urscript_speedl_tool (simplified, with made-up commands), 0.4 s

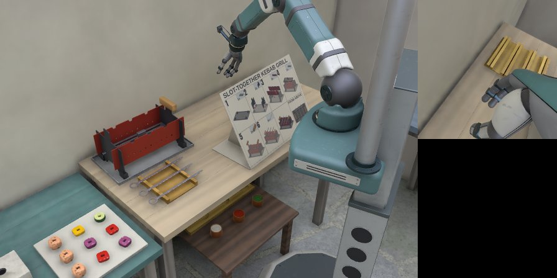R 40 861 1675, -60 79 -13, 57 53 63, 41, tips 14 19 125, 21 75 125, 4 75 125. Base. Camera 1042, -1 59 81, 100 2 0

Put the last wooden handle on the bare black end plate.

speedl(in_tool([-0.070, 0.213, -0.148, -0.13, 0.03, 0.02]), a=5)
rq_move(145)
set_thumb([0.000, 0.000, 0.000])
set_index([0.000, 0.000, 0.000])
set_middle([0.000, 0.000, 0.000])
set_base([0.000, 0.000, 0.000])
